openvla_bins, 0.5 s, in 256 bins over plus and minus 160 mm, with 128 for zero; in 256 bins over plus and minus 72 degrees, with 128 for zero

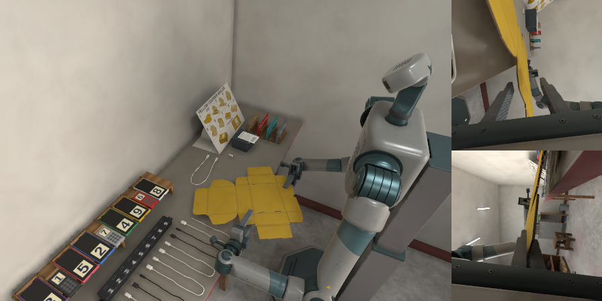R 311 193 1424, -48 42 -77, -1 87 49, 3. L 108 303 1222, 43 -43 79, 1 -88 -48, 60. Base. Camera 1096, 2 -77 -64

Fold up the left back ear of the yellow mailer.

128 128 128 128 128 128 0 128 128 128 128 128 128 40 128 128 128
